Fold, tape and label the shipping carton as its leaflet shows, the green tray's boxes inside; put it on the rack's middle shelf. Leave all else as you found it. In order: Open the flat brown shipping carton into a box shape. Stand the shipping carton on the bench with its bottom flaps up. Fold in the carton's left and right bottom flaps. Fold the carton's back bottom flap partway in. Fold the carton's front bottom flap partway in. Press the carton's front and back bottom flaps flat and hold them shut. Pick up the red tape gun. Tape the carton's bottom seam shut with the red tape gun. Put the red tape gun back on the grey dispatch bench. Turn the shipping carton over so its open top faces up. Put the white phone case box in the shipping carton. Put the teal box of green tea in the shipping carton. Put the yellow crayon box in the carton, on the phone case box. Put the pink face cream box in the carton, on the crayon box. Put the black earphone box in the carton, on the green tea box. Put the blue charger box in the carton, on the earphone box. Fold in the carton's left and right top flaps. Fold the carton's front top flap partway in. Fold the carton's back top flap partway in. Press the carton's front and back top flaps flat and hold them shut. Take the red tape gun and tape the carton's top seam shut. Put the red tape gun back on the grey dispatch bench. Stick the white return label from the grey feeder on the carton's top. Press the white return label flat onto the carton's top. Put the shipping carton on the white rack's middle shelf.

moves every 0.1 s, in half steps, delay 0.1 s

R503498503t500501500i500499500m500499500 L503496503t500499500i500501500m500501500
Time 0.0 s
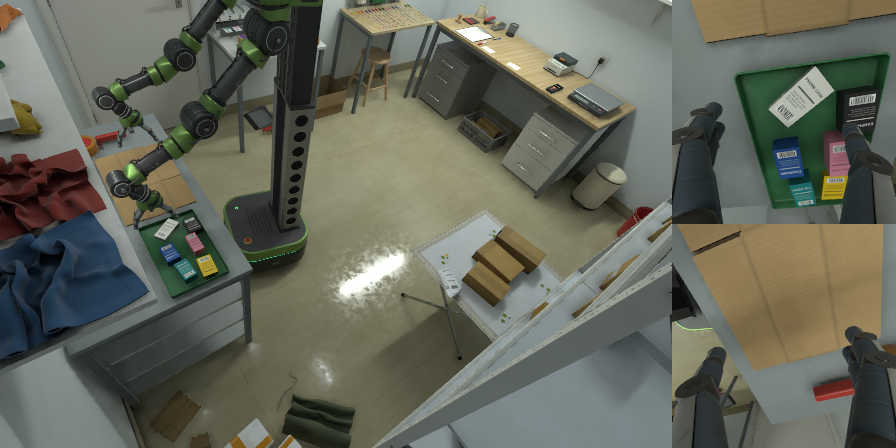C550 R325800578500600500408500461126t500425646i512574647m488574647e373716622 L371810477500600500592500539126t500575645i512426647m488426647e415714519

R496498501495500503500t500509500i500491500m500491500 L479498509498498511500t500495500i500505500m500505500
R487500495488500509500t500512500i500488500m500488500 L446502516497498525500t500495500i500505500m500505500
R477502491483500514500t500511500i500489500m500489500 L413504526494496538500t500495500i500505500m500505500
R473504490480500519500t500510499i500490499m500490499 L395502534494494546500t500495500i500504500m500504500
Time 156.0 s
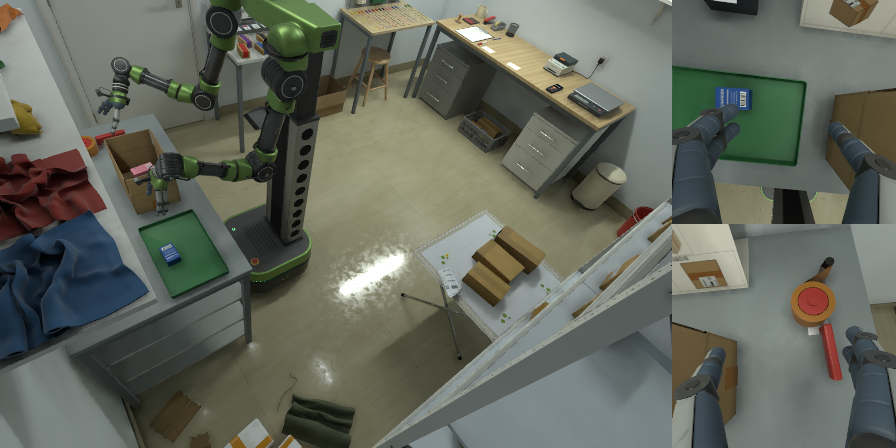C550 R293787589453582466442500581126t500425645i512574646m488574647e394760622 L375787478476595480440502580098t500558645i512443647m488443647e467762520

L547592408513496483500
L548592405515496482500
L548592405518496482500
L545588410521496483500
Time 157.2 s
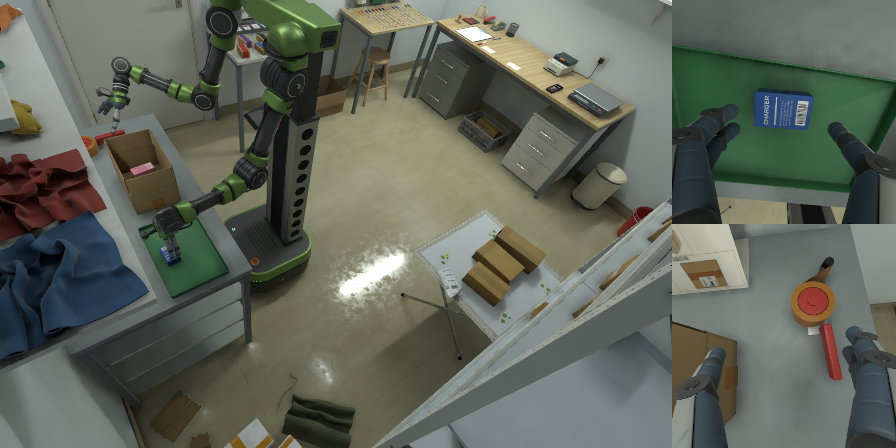C550 R294787589453582466442500581126t500425645i512574646m488574647e394760622 L388814452494600496437499578098t500558645i512443647m488443647e460757505

L507586503
L507568503
L504538501
L502518502
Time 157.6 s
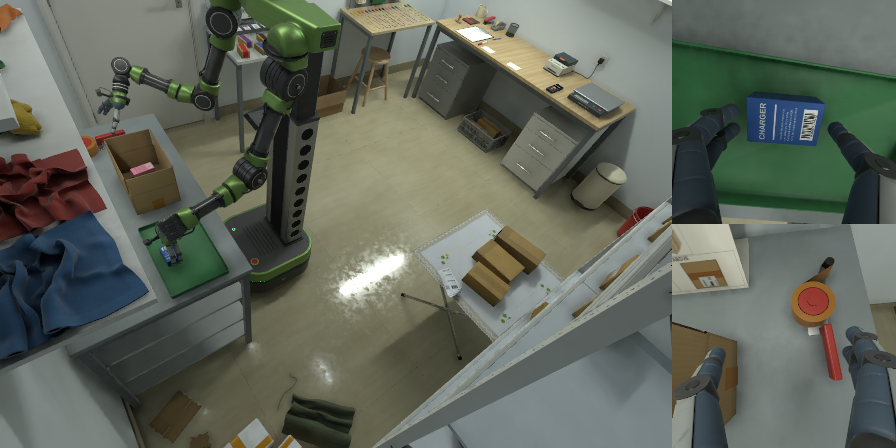C550 R293787589453582467442500581126t500425645i512574646m488574647e394760622 L389825452494600496437499578098t500558645i512443647m488443647e460756504

hold
Lt500495500i500504500m500504500
Lt500487500i500512500m500512500
hold
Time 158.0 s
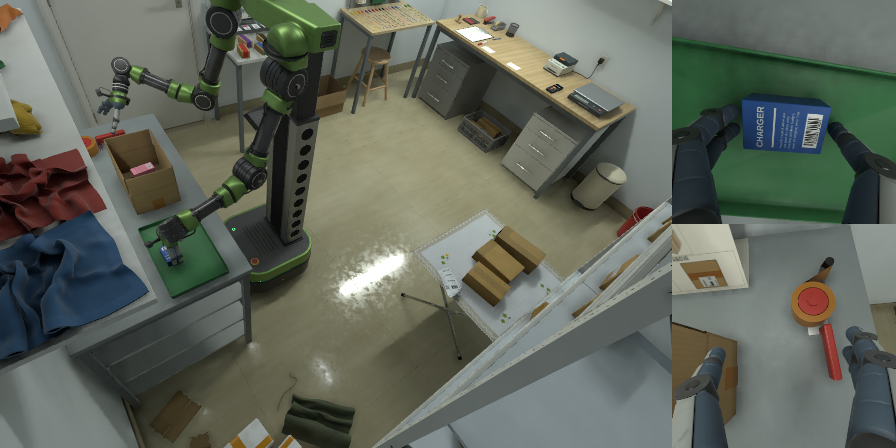C550 R294787589453582467442500581126t500425645i512574646m488574647e394760622 L389827452494600496437499578097t500558645i512444647m488444647e460756504

Lt500497500i500502500m500502500
Lt500492500i500506500m500506500
Lt500485499i500511500m500511500
Lt500480498i500515499m500515499
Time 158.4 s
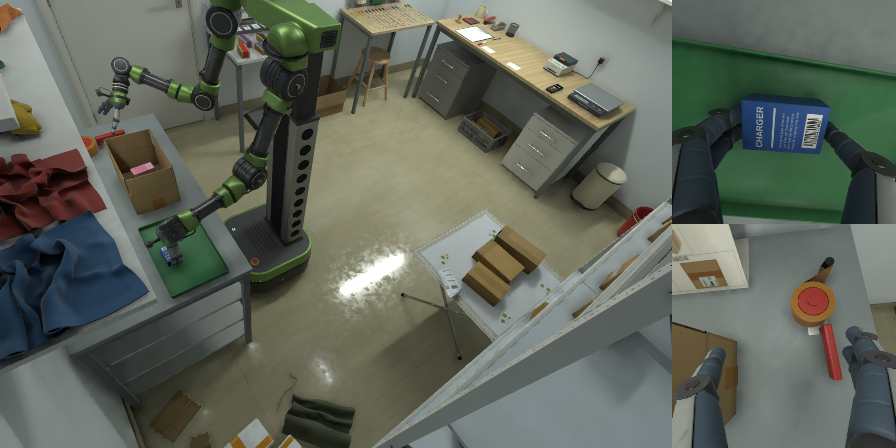C550 R293787589453582467442500581126t500425645i512574646m488574647e394760622 L389827452494600496437499578077t500547645i512453647m488453647e460756504

hold
Lt500482498i500516499m500516499
Lt500484498i500514499m500514499
Lt500485499i500513499m500513499
Lt500486499m500512499
Lt500487499i500512499
L502494500t500488499i500511499m500511499
L502472500
L502446500i500510500m500510500
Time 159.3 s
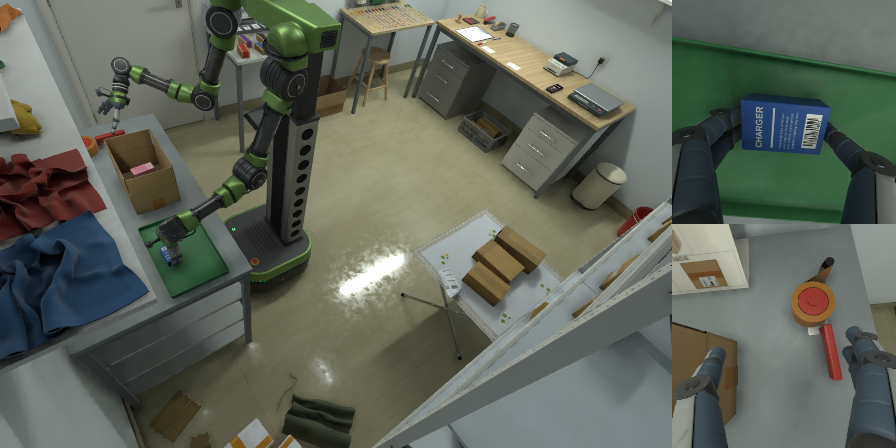C550 R293787589453582467442500581126t500425645i512574646m488574647e394760622 L389827452494600496437499578075t500546645i512454646m488454647e460756504

L502426502
L499414506498500500500t500489500m500509500
L488408529491500506500t500488500m500510500
L476402557484502512500
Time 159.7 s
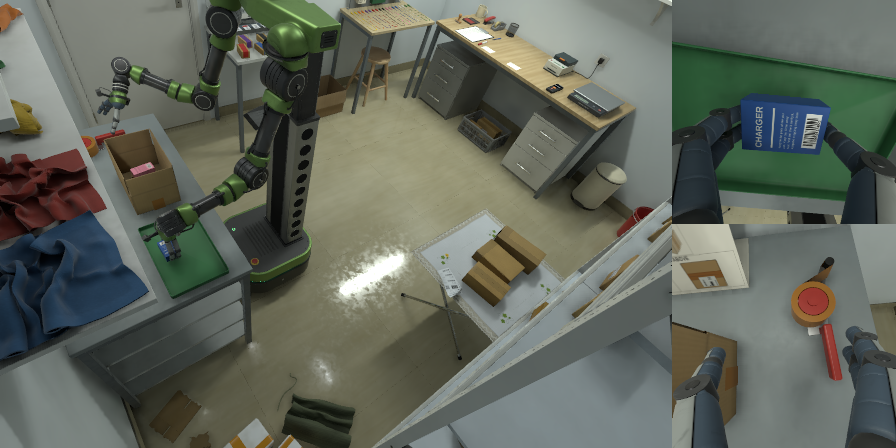C550 R294787589453582467442500581126t500425645i512574646m488574647e394760622 L389816452494600495437500578075t500546645i512454647m488453647e461757505

L467400579481502515500t500487499i500511499m500511499
L461396591479504517500t500486499i500512500
L457396594482504518500t500485499m500512500
L457396594486504520500t500486499
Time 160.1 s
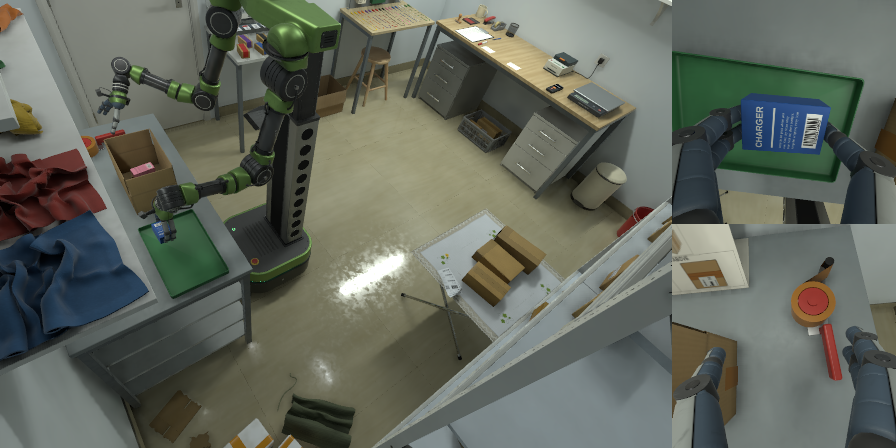C550 R294787589453582467442500581126t500425645i512574646m488574647e394760622 L383801463486598485438503579075t500546645i512454647m488454646e465760513

L457396592488504519500m500511500
L459396591490502521500i500512499
L457398594492504520500
L458402596496504519500t500485499m500512499
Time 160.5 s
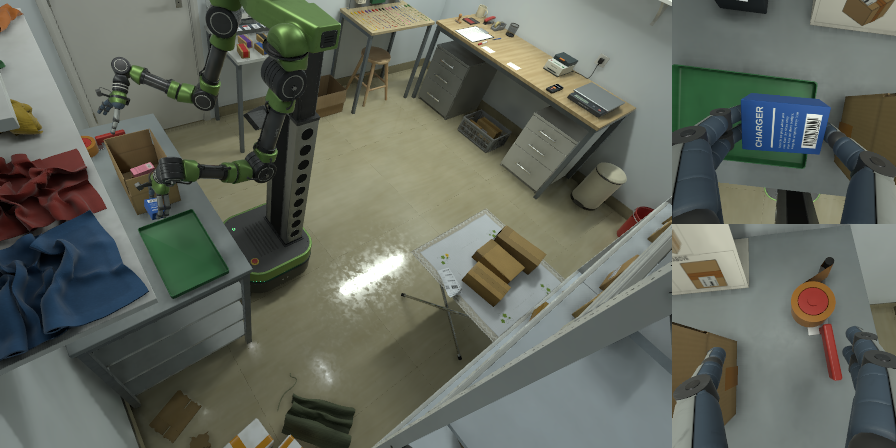C550 R293787589453582467442500581126t500425645i512574646m488574647e394760622 L376785477476595478439503579075t500546645i512454647m488454647e467762520

L455410600500506516500
L450420606501506514500
L445434613504508509500
L443448619508510506500
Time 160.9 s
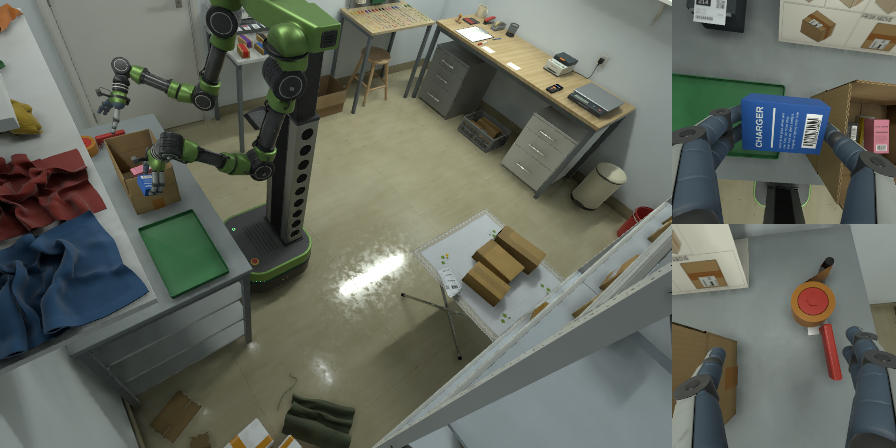C550 R293787589453582467442500581126t500425645i512574646m488574647e394760622 L368771493467592478441498581075t500546645i512454647m488454647e466762523

L442464624511512502500
L440476626512512497500
L438488627513510493500t500486499i500511500m500511500
L439498622514508489500
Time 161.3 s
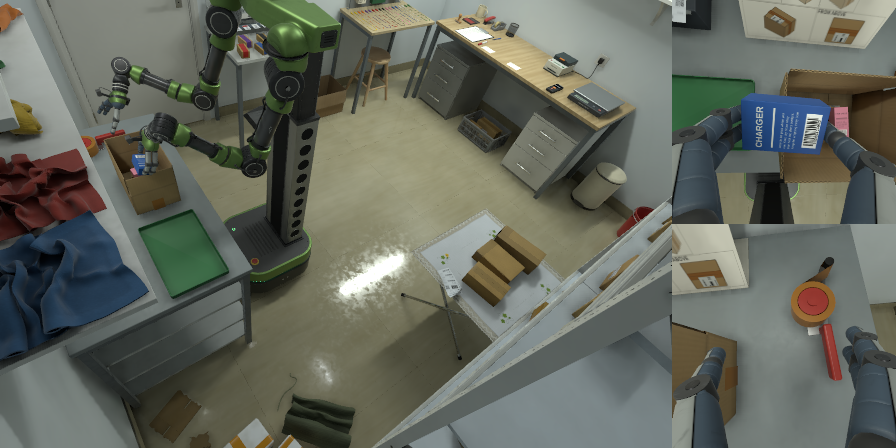C550 R293787589453582467442500581126t500425645i512574646m488574647e394760622 L358766512466593484446494584075t500546645i512454647m488454647e459760525

L447526604516504478500
L459558581515496468500
L474584549516490462500t500485499i500512499m500512499
L487600523514486460500
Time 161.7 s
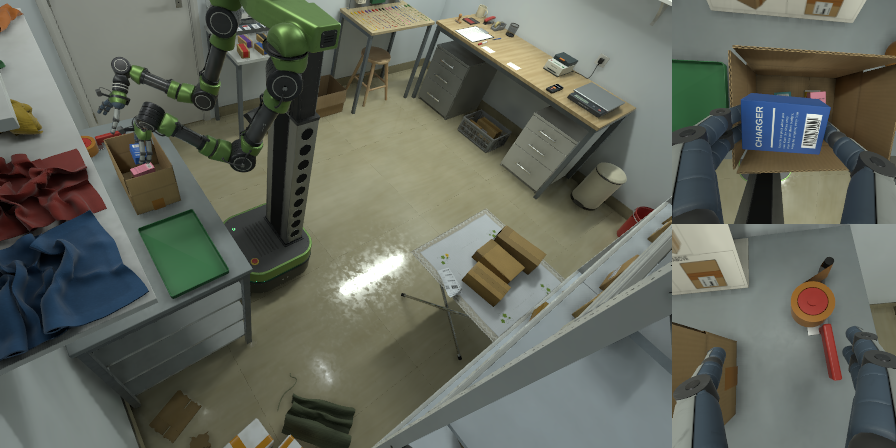C550 R293787589453582467442500581126t500425645i512574646m488574647e394760622 L350771529478597492446495584075t500546645i512454647m488454647e450757527

L495604507510490471500
L500604502504494483500
L502600500
L504600499
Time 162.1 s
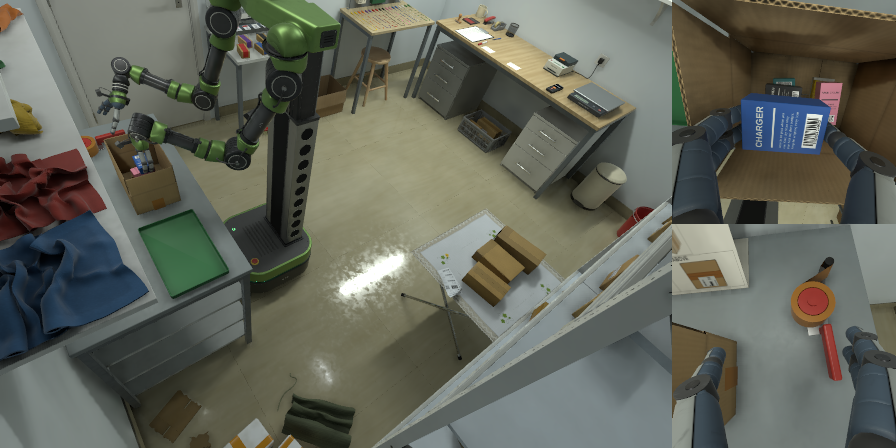C550 R293787589453582467442500581126t500425645i512574646m488574647e394760622 L349787531494600496441500581075t500546645i512454647m488454647e445755528

L504600499
L504598499t500486499m500511500
L504584499
L504564499
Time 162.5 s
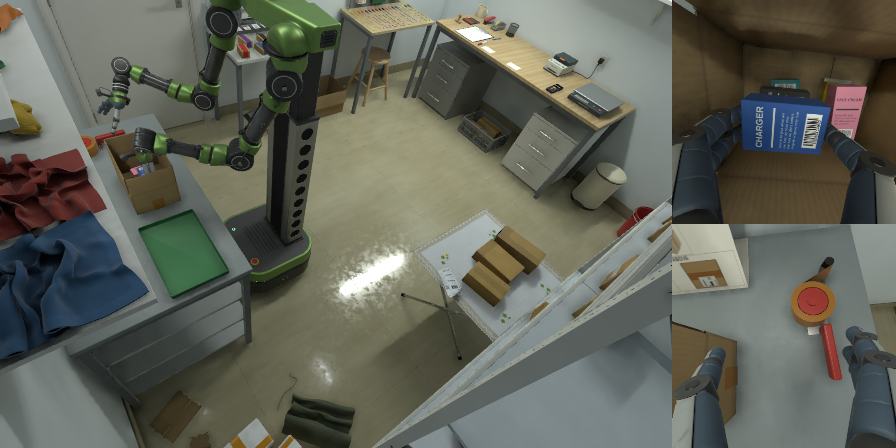C550 R293787589453582466442500581126t500425645i512574646m488574647e394760622 L349803531495600496441500581075t500546645i512454647m488454647e448756528

L504538499
hold
hold
L502500500
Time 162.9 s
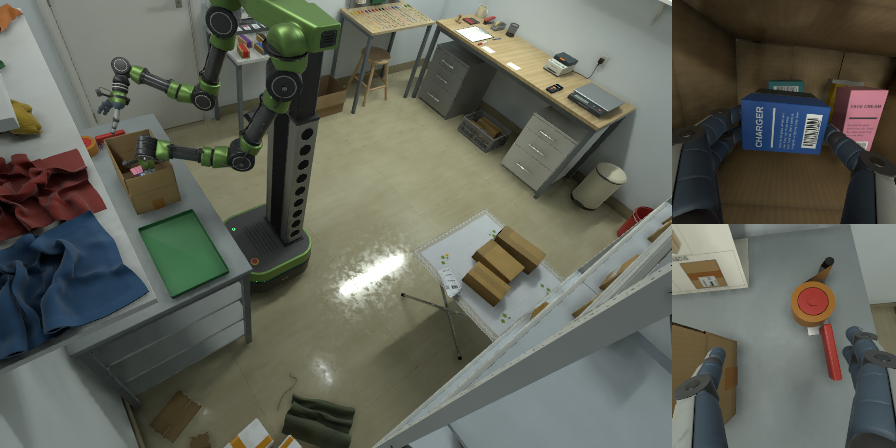C550 R293787589453582466442500581126t500425645i512574646m488574647e394760622 L349809531494600496441500581075t500546645i512454647m488454647e449757528

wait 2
Lt500489500i500509500m500509500
Lt500496500i500503500m500503500
Lt500501500i500499500m500499500
Lt500502500i500498500m500498500
Lt500503500i500497500m500497500
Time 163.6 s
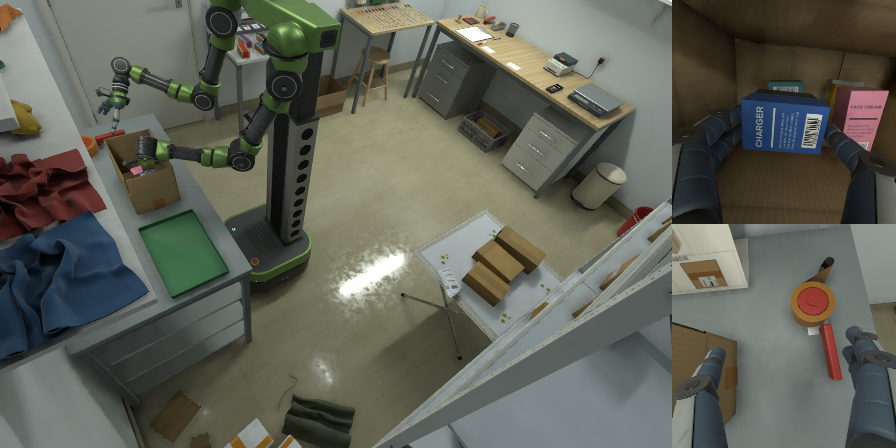C550 R293787589453582466442500581126t500425645i512574646m488574647e394760622 L349810530494600496441500581078t500547645i512452647m488452647e449757528

Lt500504500i500496500m500496500
Lt500508500i500493500m500493500
Li500495500m500495500
Lt500504500
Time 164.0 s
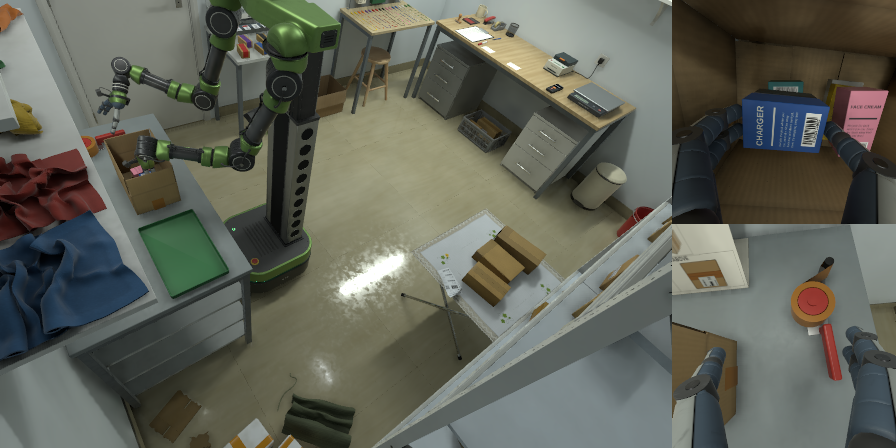C550 R293787589453582466442500581126t500425645i512574646m488574647e394760622 L349809531494600496441500581089t500553646i512447647m488447647e449757528

hold
L502494500
L504466499
L504434499
L504408499
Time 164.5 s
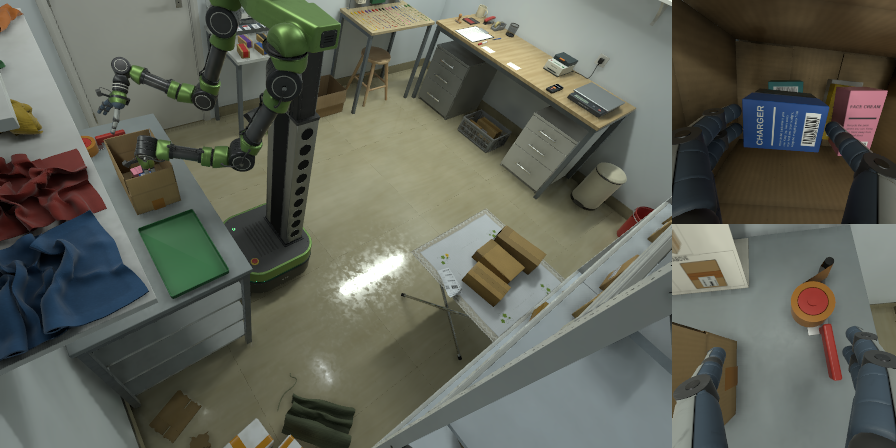C550 R293787589453582466442500581126t500425645i512574646m488574647e394760622 L349809530494600496441500581093t500556645i512446647m488446647e449757528

L502396502
L502394502
L502390502500502502500
L506382499499508513500
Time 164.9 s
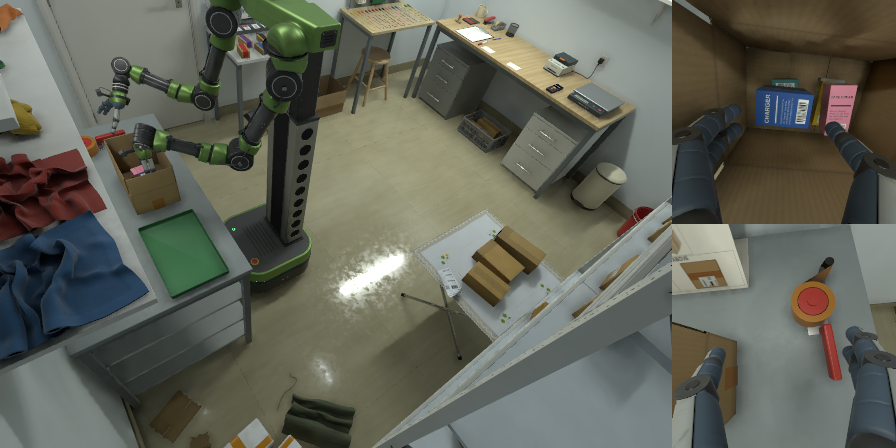C550 R293787589453582466442500581126t500425645i512574646m488574647e394760622 L349794531494600496441500581093t500556645i512446647m488446647e447756528

L510374492498514527500t500505500i500495500m500495500
L523382466497516533500t500513500i500487500m500487500
L537402434497514531500t500519500i500481500m500481500
L550438403497506523500i500486500m500486500
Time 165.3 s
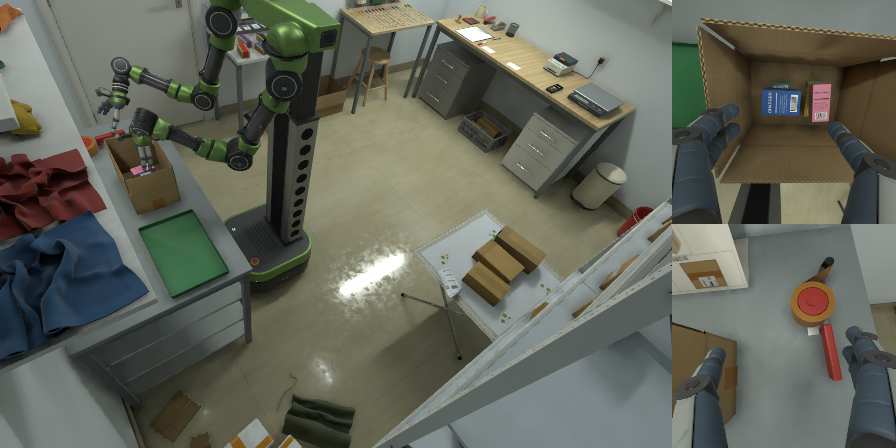C550 R293787589453582466442500581126t500425645i512574646m488574647e394760622 L350775529483598496446494584103t500561646i512441647m488440647e447756527

L557468379497500515500m500493499
L562492367498496509500
L563502361499494504500
L565508360500492502500
